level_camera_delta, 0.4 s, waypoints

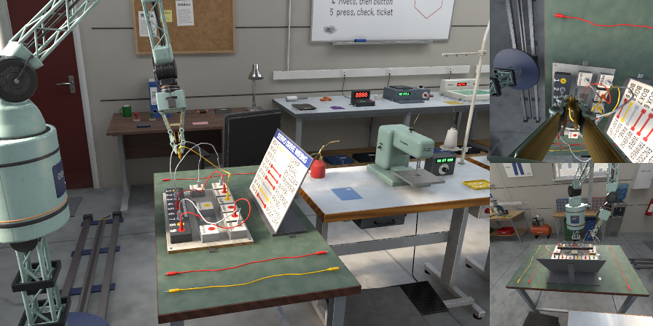R -283 523 1658, 15 94 -31, 98 -9 20, 9. Base. Camera 1556, 0 34 94, 100 0 0

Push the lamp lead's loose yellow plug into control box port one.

R509533490474526503491 B500500500
